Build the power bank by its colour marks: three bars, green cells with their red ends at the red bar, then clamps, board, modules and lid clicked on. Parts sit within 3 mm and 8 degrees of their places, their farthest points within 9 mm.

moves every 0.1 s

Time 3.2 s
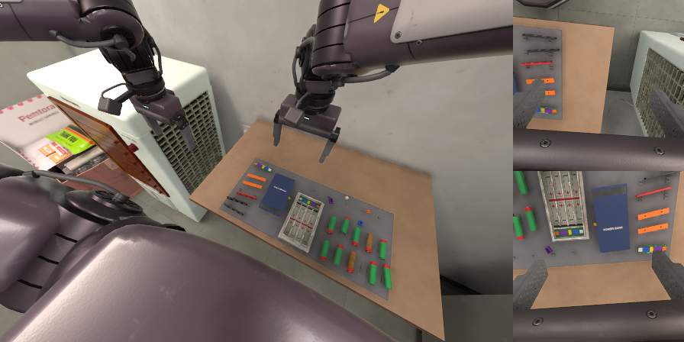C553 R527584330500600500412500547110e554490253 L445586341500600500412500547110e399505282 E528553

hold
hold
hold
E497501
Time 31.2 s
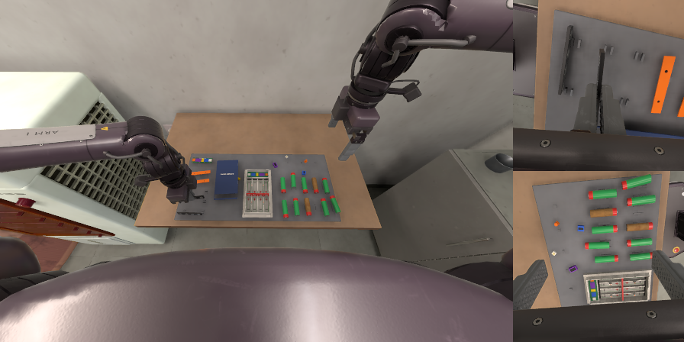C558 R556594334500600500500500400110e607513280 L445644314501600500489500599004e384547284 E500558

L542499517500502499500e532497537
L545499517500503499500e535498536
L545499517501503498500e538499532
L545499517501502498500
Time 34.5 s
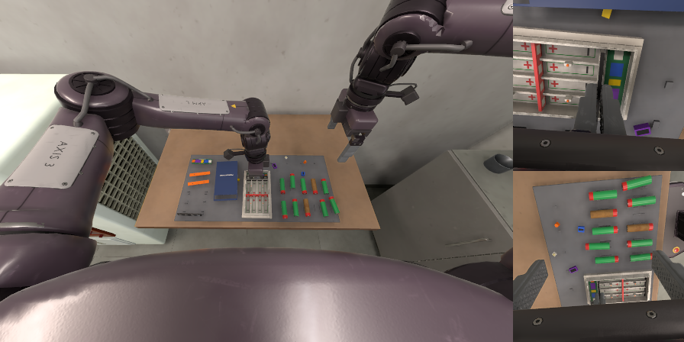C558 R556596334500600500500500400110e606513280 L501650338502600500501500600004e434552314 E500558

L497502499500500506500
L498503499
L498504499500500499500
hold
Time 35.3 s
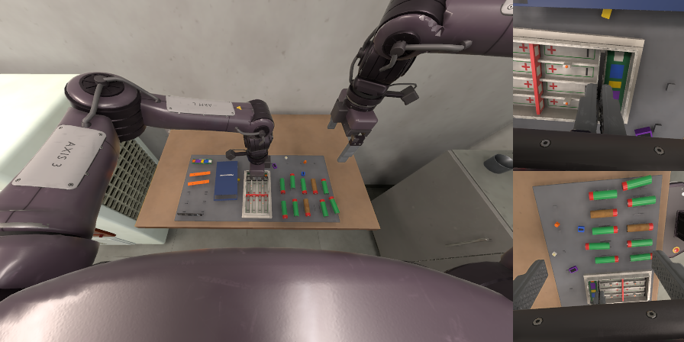C558 R556596334500600500500500400110e606513280 L501651338500600500501500600004e437552315 E500558

L499506499
L499504500
L499502502
L499501503
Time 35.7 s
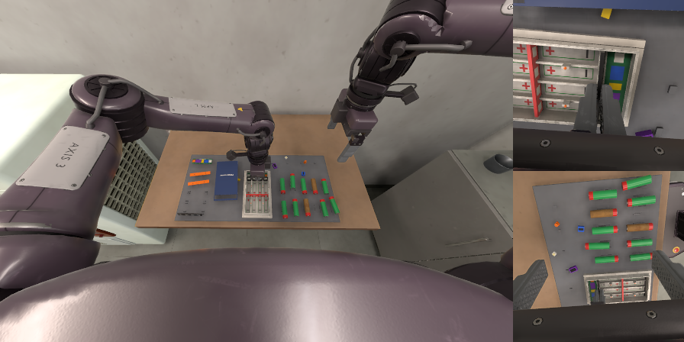C558 R556596334500600500500500400110e606513281 L501652338500600499501501600004e438553315 E500558

L499501504
L499504503
L499506500
L499509499
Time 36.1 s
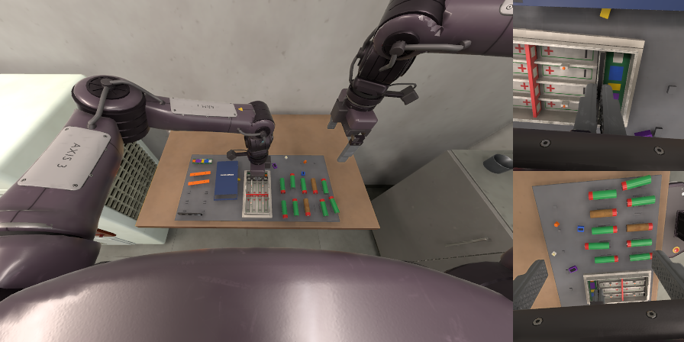C558 R556596334500600500500500400110e606513281 L501653339500600500501500600004e438554316 E500558

L499511498
hold
hold
L499504499
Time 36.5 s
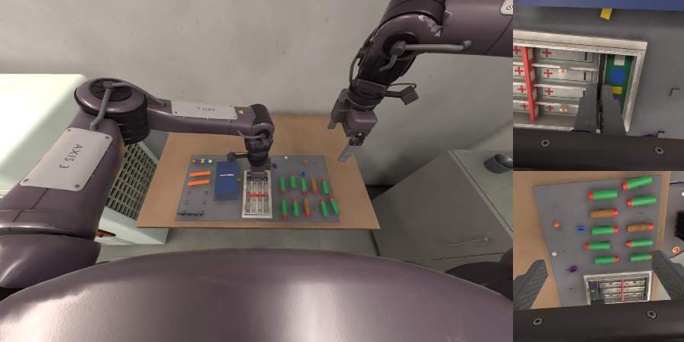C558 R556596334500600500500500400110e606513281 L501655338500600500501500600004e438554315 E500558

hold
L499503499
L499502499
L499500499500500500510
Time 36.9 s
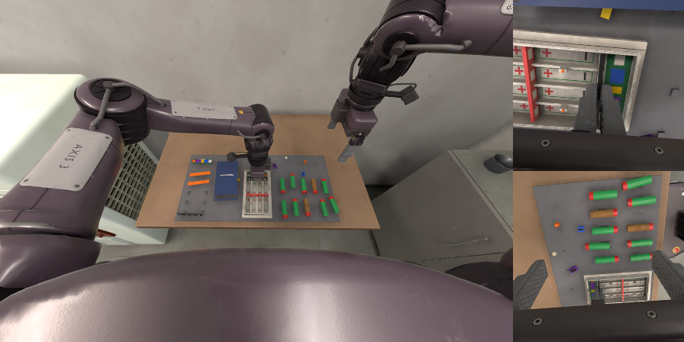C558 R556596334500600500500500400110e606513281 L501655338500600500501500600004e438554315 E500558

L499500499500500500506
hold
hold
hold
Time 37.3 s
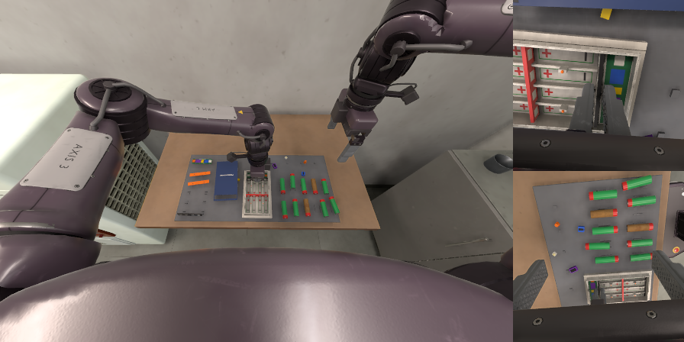C558 R556596334500600500500500400110e606513280 L501655338500600500501500600009e438554315 E500558

L499499499
hold
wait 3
L499493499
L499487499501500500507
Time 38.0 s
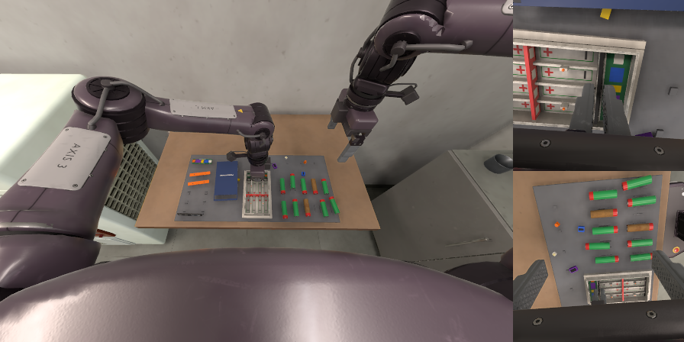C558 R556596334500600500500500400110e606513280 L501653338500600500501500600009e438554315 E500558

L498484498
L496485496
L488489492
L478495487e479494497
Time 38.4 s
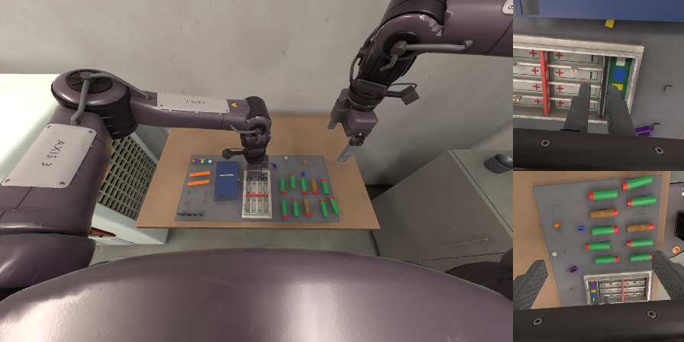C558 R556596334500600500500500400110e606513280 L497648336500600501501499600016e434551314 E500558

L467498482e469494494
L460499477500501500500
L457500474
L456500473499501500500
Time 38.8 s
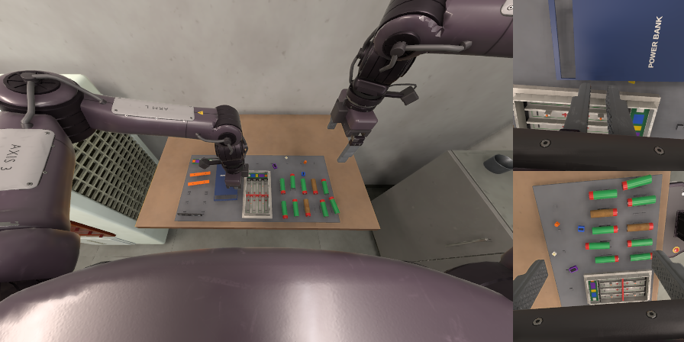C558 R556596334500600500500500400110e607513280 L480648326500600501502499600016e417549310 E500558

L456499473
L455499473500501500500e458495476
L455500473
L455500473
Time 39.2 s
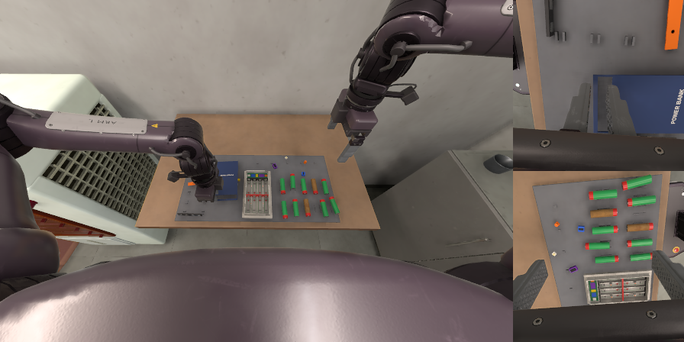C558 R556596334500600500500500400110e607513280 L461647314500600501503499600016e398547299 E500558

L456500474
L458500474500501500500
L464501478
L473503483
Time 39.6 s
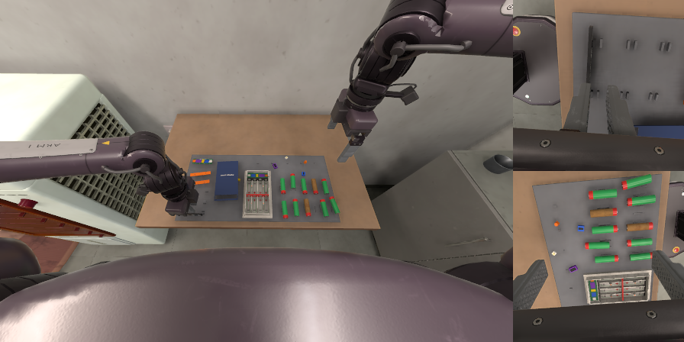C558 R556596334500600500500500400110e607513281 L444648304501600501504499600016e382549281 E500558

L484506490
L492509495
hold
L500502499
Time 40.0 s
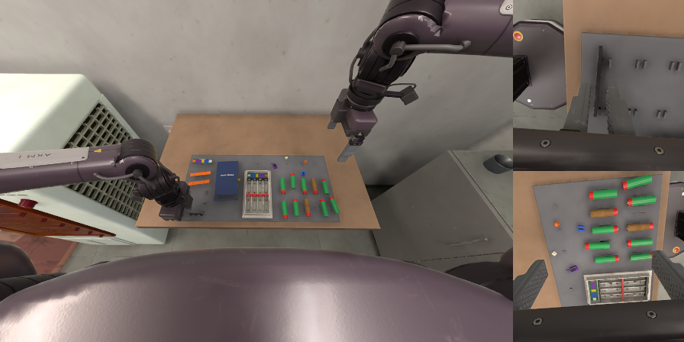C558 R556596334500600500500500400110e607513281 L440651302500600500504500600016e378551276 E500558

hold
hold
hold
hold
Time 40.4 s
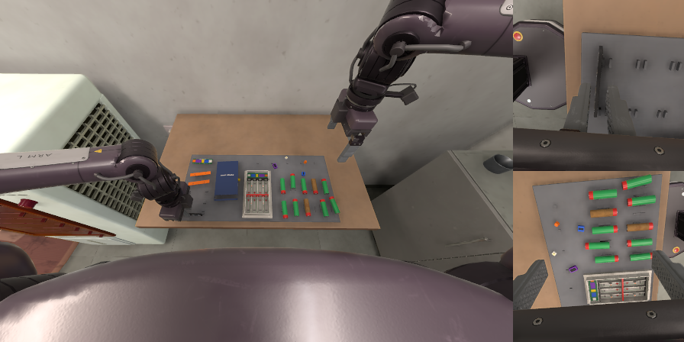C558 R556596334500600500500500400110e607513281 L440651302500600501504499600016e379551276 E500558

L502499500
L502499501
hold
hold
hold
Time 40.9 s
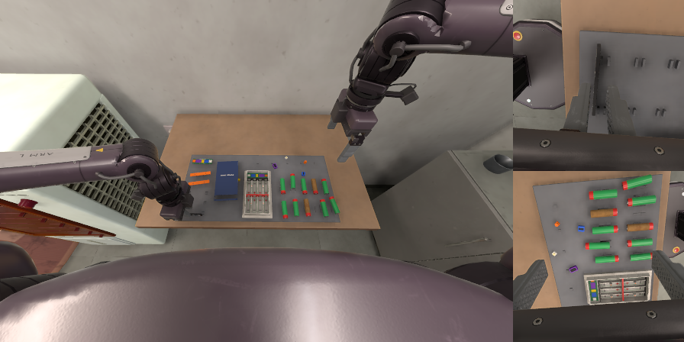C558 R556596334500600500500500400110e607513281 L441651303500600500504500600016e379551277 E500558

L500505498
L500510497e504499507
L500510498e504500508
L500506499500500500500e502502504
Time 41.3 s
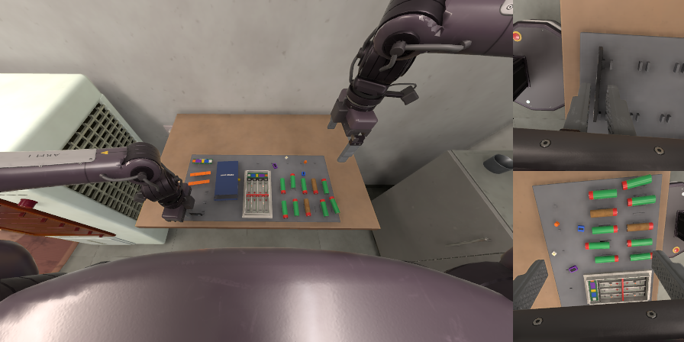C558 R556596334500600500500500400110e607513281 L441654303500600500504500600016e380550278 E500558

L500503498e501502502
Le501500502
hold
L500499499500500500484
hold
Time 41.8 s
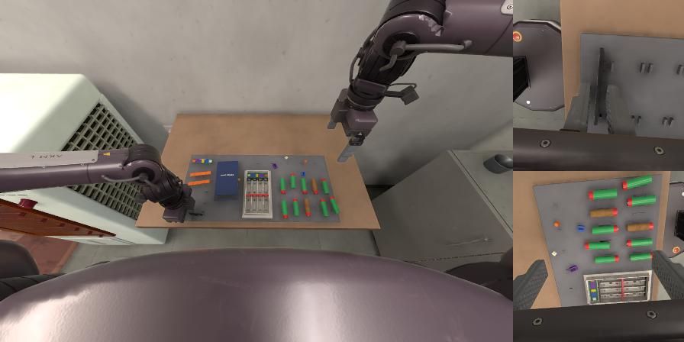C558 R556596334500600500500500400110e607513281 L441655302500600500504500600016e380551279 E500558

hold
hold
hold
hold
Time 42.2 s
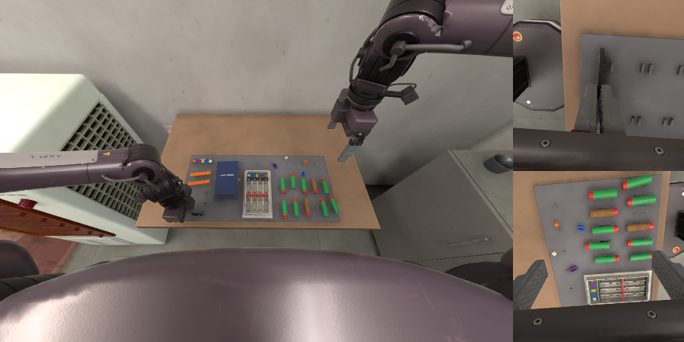C558 R556596334500600500500500400110e607513281 L441655302500600500504500600003e380551278 E500558

hold
hold
L500493499
L500486499
L502480499
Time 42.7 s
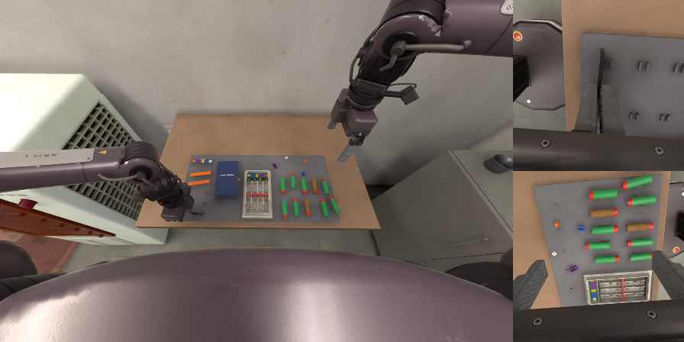C558 R556596334500600500500500400110e607513280 L441652302500600500504500600003e379550277 E500558

L507478498
L518484499500499500500
L530493500
L541498500499500499500
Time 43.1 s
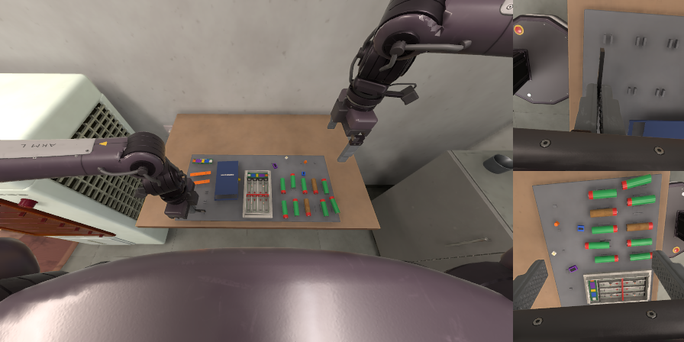C558 R556596334500600500500500400110e607513281 L448645303500600500503500600003e384547284 E500558

L549499500500500498500
L550500500500499498500e541499540
L549500499
L550499499500500498500
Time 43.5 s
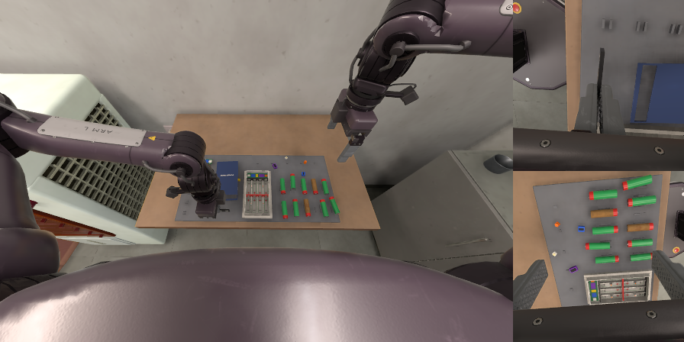C558 R556596334500600500500500400110e607513280 L470646303502600500502500600003e401548301 E500558

L550499499500500498500
L550499499500499498500
L548499499501499498500
L541500499e539502513
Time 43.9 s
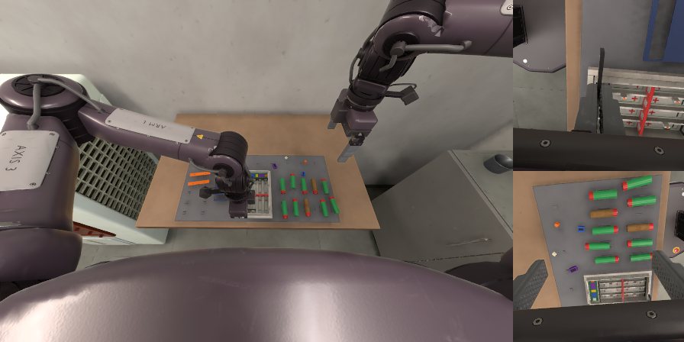C558 R556596334500600500500500400110e607513280 L492646303505600500501500600003e421551311 E500558

L531500500500500499500
L518502500
L507505499500500499500
L501504499
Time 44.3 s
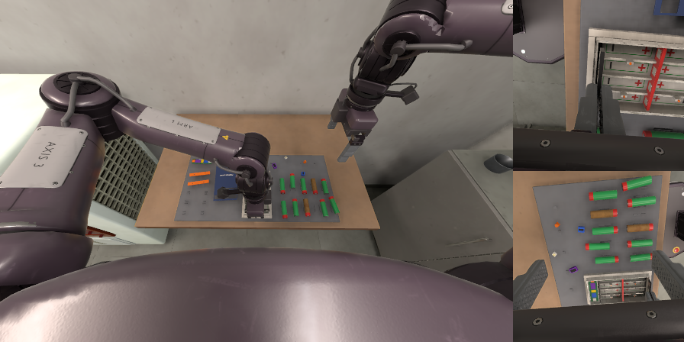C558 R556596334500600500500500400110e606513280 L501647303506600500501500600003e430552314 E500558

hold
hold
hold
hold
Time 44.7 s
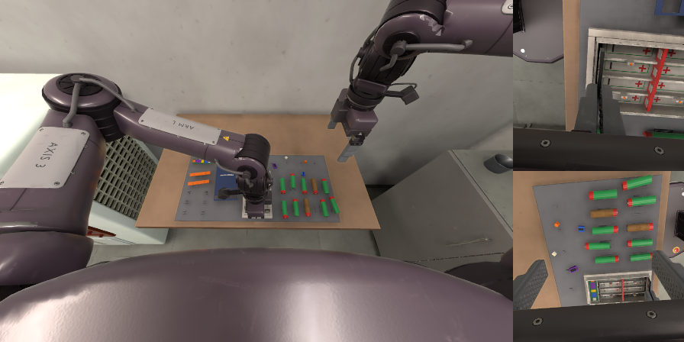C558 R556596334500600500500500400110e607513280 L502647303506600500501500600003e430552314 E500558

hold
L498500499
L497500499
hold
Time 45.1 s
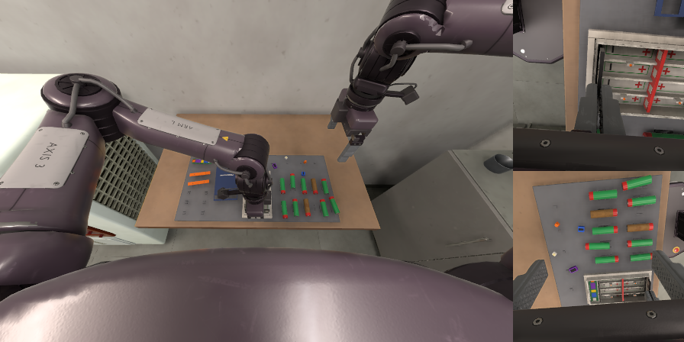C558 R556596334500600500500500400110e606513280 L501647303506600500501500600003e430552314 E500558

hold
hold
L499501498
L499504498
L499504499
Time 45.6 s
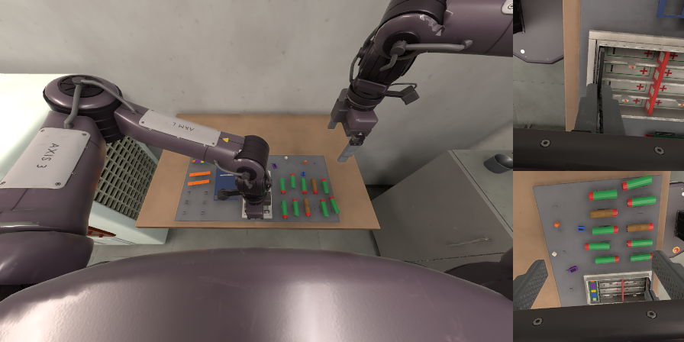C558 R556596334500600500500500400110e606513280 L501648303506600500501500600003e430552314 E500558

L499502499
L497501499
L495500499
L496500499501499502500
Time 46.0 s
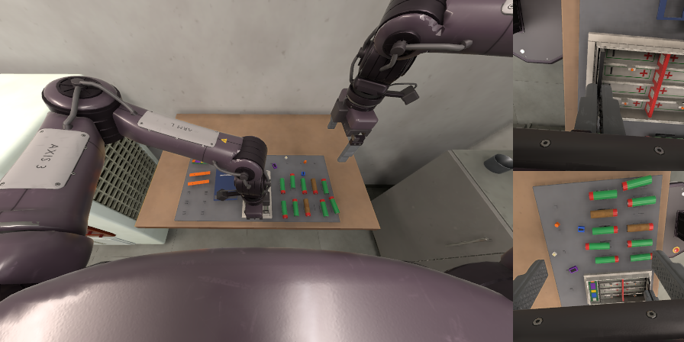C558 R556596334500600500500500400110e606513280 L501649303506600500501500600003e429553314 E500558

L497501499501499505500
L497502499500500506500e518496502
L497502499500500506500e519492502
L498503499500500503500e511492502
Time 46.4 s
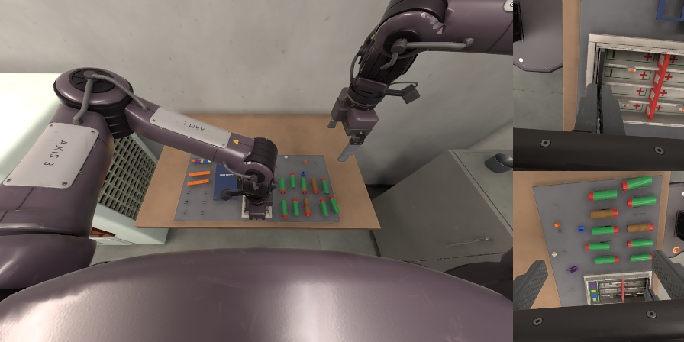C558 R556595334500600500500500400110e606513280 L501649303499600500501500600003e435550315 E500558

L498504499500500499500e502494500
hold
hold
hold
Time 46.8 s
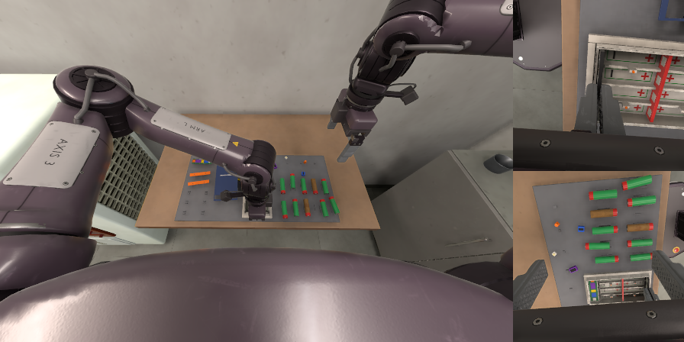C558 R556596334500600500500500400110e606513280 L501651303501600500500500600003e436550315 E500558

hold
L498501496
L499503494
L499504494
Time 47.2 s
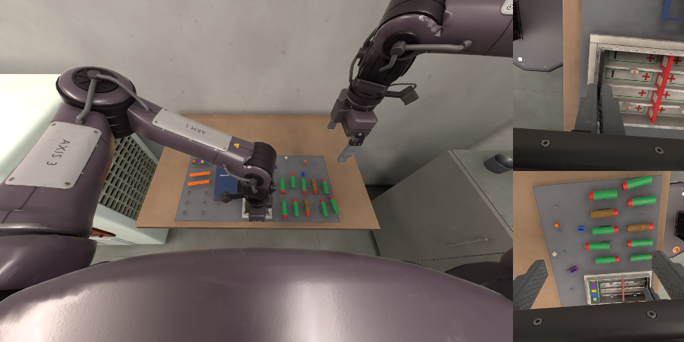C558 R556596334500600500500500400110e606513280 L501652302500600501500499600003e436550315 E500558

L499504496
L499504496
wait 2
L499501497
L499500498499500500510
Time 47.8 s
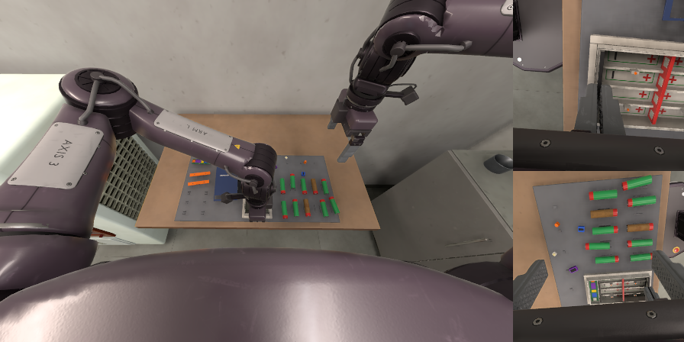C558 R556596334500600500500500400110e606513280 L501652302500600501500499600003e436551315 E500558

L499500498499500500507
hold
hold
L499499499
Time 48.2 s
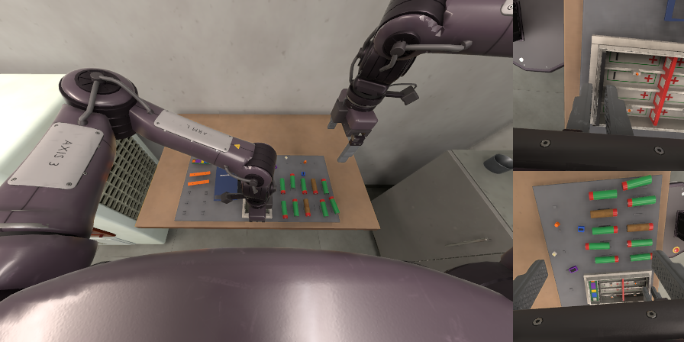C558 R556596334500600500500500400110e606513280 L501652302500600500500500600013e436551315 E500558

L499495500
L499492500
L499494499
hold
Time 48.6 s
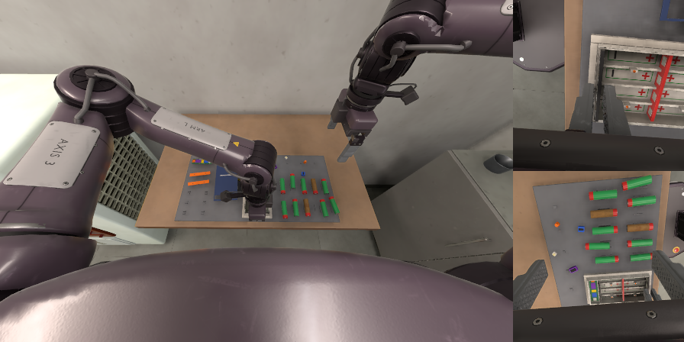C558 R556596334500600500500500400110e606513280 L501650302500600500500500600010e436549315 E500558

hold
hold
L499499504
L499499507500500500490
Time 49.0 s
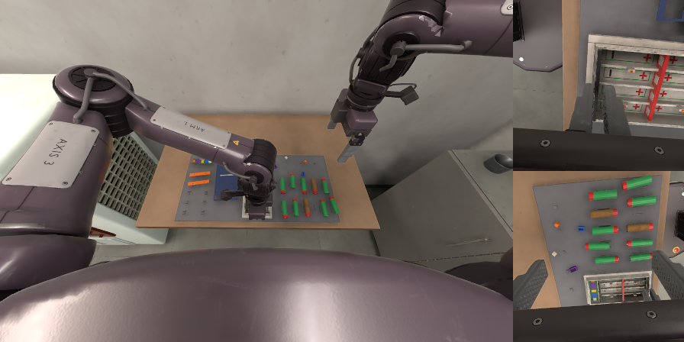C558 R556596334500600500500500400110e606513280 L501650303500600500500500600010e436549315 E500558

L499500505
hold
hold
L499499499
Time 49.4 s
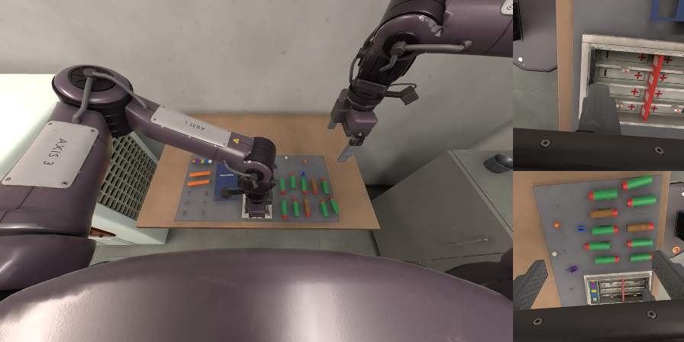C558 R556596334500600500500500400110e606513280 L501650304500600500500500600000e435549315 E500558

hold
L499500499
L499505499
L499510499
L499510499
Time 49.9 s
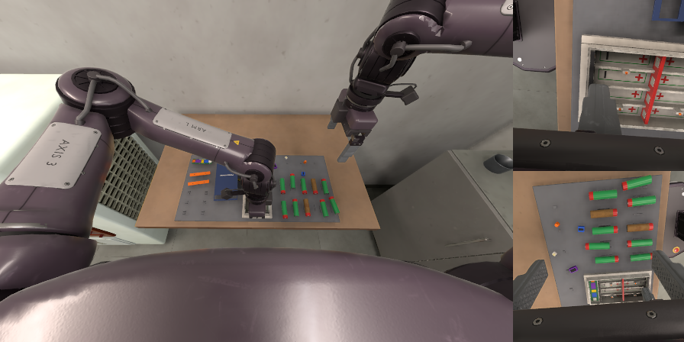C558 R556596334500600500500500400110e606513280 L501652305500600500500500600000e436551315 E500558

L499509499
hold
L499504499
hold
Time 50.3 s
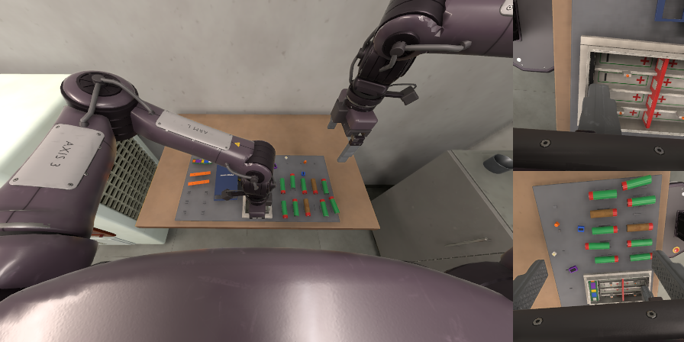C558 R556596334500600500500500400110e607513281 L501654305500600500500500600000e436552315 E500558

hold
L499498499
L499492499
L499490499
L498490498501500500540
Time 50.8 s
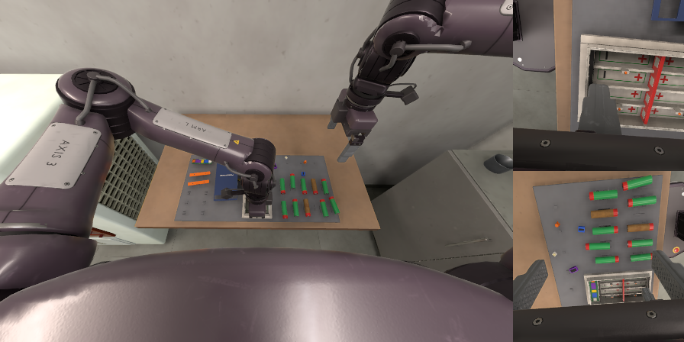C558 R556596334500600500500500400110e606513280 L501651304500600500500500600000e435550314 E500558

L497485499500500500540
R498500498500500500466 L494480501500500500540e493484498
R494503498 L487475504500500500540
R487507498 L480470507500500500540e479472492
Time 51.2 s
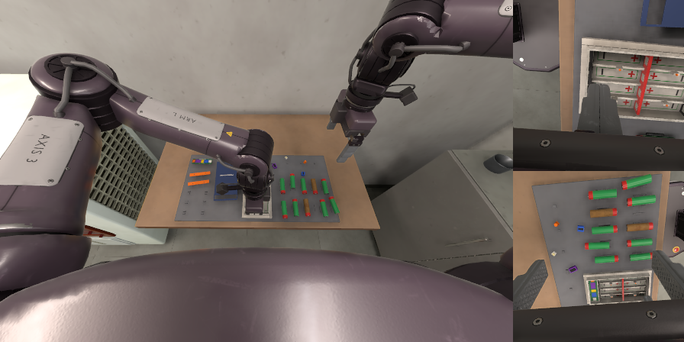C558 R555597334500600500500500400110e606513281 L498643306500600500500500600006e431544314 E500558

R475514497 L472468509500500500540e472467488
R465521495 L467469511500500500540e465473485
R458526494 L464471512500500500540e462480482
R456528494501501500500 L463475512500500500531e464485480
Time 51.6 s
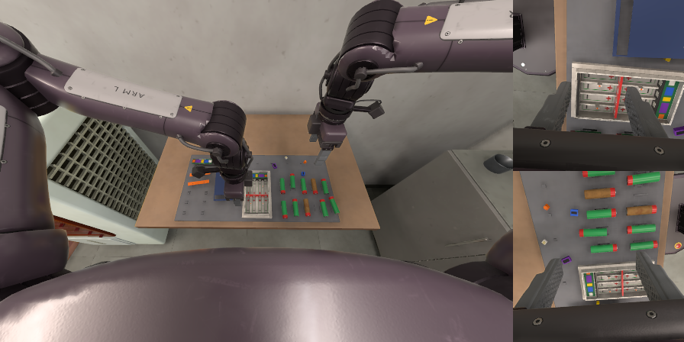C558 R541605332500600499500499400076e599515290 L485629311500600500500500600064e416532307 E500558

R461528495 L464482512e469482479
R468529496 L464488513e473484479
R480530497 L465493513e474494480
R490530497 L465497513e475501482
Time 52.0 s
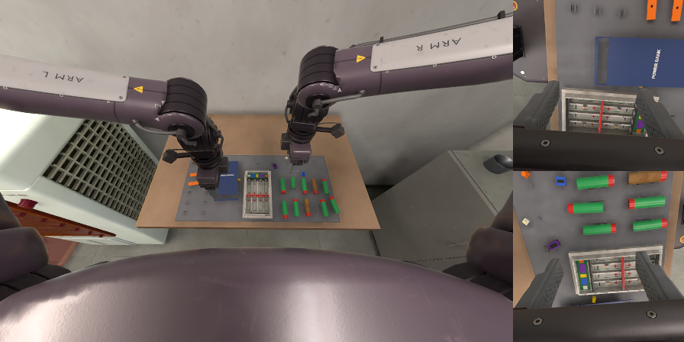C558 R528619331500600500499500400076e589519300 L469623317500600500501500600080e403526297 E500558

R496529498 L465499513e476504483
R499528499 L465500513e478504483
R501529499 L463500513e480505483
R501529499 L463499513e482505483
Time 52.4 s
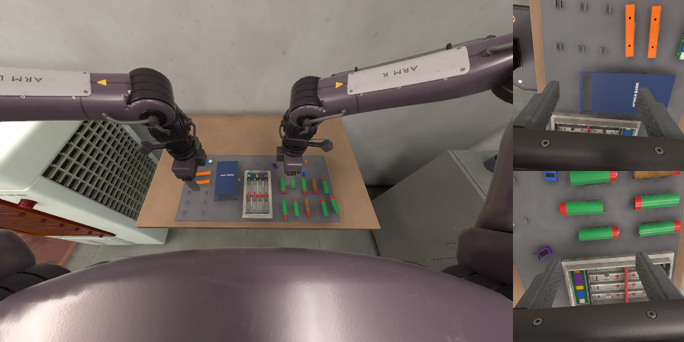C558 R527632331500600500499500400076e586526304 L453623323500600500500500600080e392528288 E500558

R501529499 L464499513500501500500e485505485
R501529499 L466499512e488504487
R500526499 L471500510
R501523498 L478500508
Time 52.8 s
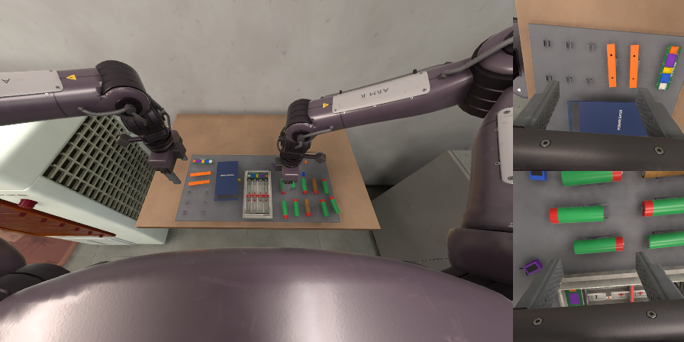C558 R527645331500600500499500400076e584534308 L437624329501600500501500600080e386530281 E500558

R501515498 L486499505
R502508499 L492498502
R501504499
L500499499
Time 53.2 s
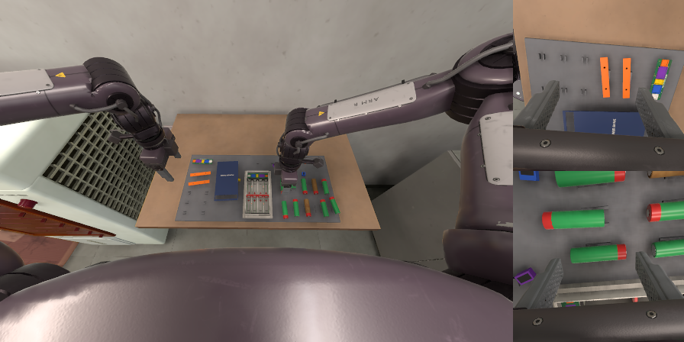C558 R527650331500600500499500400076e583537309 L433623331501600500501500600080e384531279 E500558

R501499499 L501500499
hold
hold
hold
L502499499
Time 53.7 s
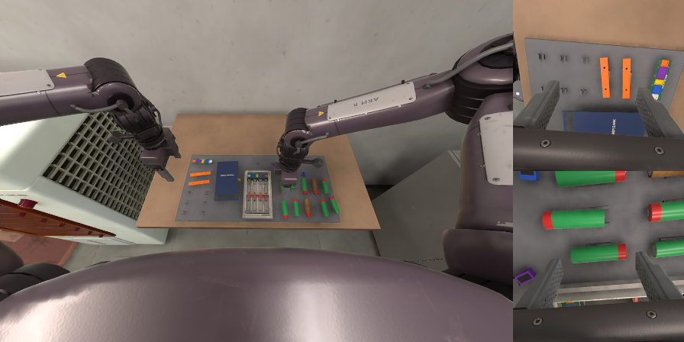C558 R527650331500600500499500400076e583537309 L433624331500600500501500600080e384531279 E500558

L503499499
hold
hold
hold
R501506499
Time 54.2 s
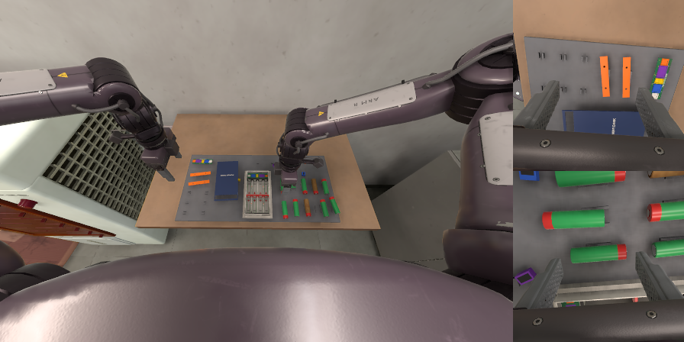C558 R527650331500600500499500400076e583537309 L433624331500600500501500600080e385531280 E500558

R501511499
R501511499
R501508499
hold
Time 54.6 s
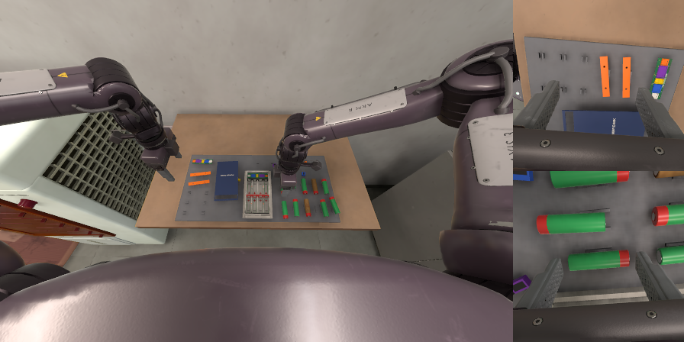C558 R527655331500600500499500400076e582540310 L433624331500600500501500600080e385531280 E500558

R500501498
R500500498500500500482
hold
hold
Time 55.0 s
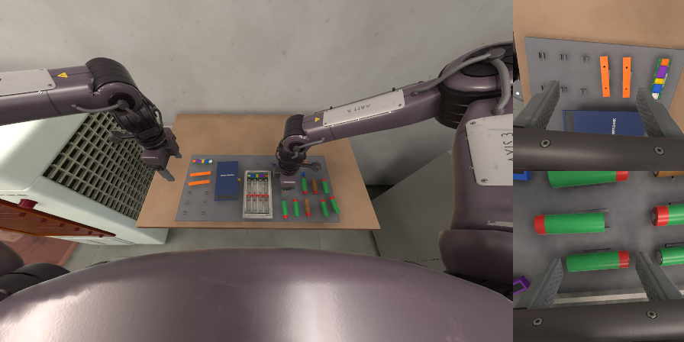C558 R527655330500600500499500400076e582540310 L433624331500600500501500600080e385531280 E500558

hold
R501499499
hold
hold
hold
